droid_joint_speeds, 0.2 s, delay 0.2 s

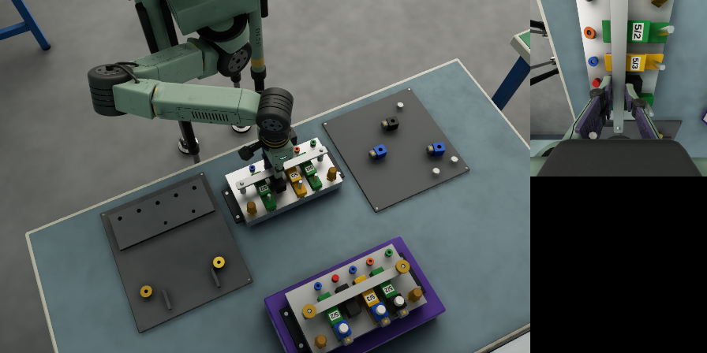R joints 72 114 -68 122 -59 94 146, 582 -17 91, 0 0 -100, 100 0 0, 20. Torso joints 574. Base. Camera 1079 -246 1149, -41 17 -90, 41 91 -2

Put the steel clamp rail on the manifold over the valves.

[0.01, 0.02, 0.04, 0.00, 0.03, 0.01, 0.01, 1.00, 0.001, 0.000, 0.000, 0.00]
